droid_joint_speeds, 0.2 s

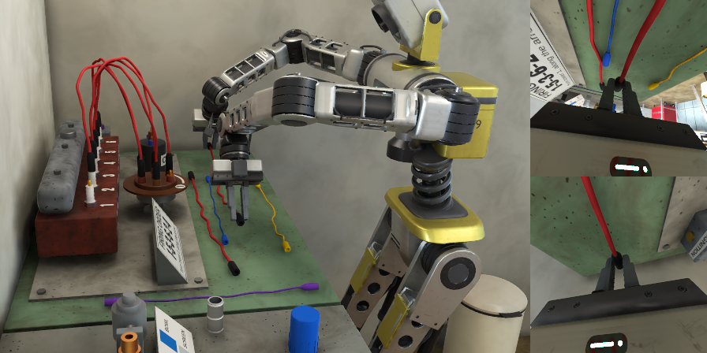R joints 101 59 -121 94 -111 83 -52, 464 -440 61, 5 -49 -87, 100 4 3, 15. L joints 96 -2 -117 77 -85 100 -8, 430 70 61, -3 59 -80, -99 -10 -4, 15. Torso joints 432. Base. Camera 571 1270 608, -15 -92 -35, -99 14 4

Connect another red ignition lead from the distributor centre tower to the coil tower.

[0.45, 0.28, 0.15, 0.06, 0.51, 0.08, -0.14, 1.00, 0.37, 0.38, 0.33, 0.36, 0.12, -0.12, 0.31, 1.00, 0.002, 0.000, 0.000, 0.00]
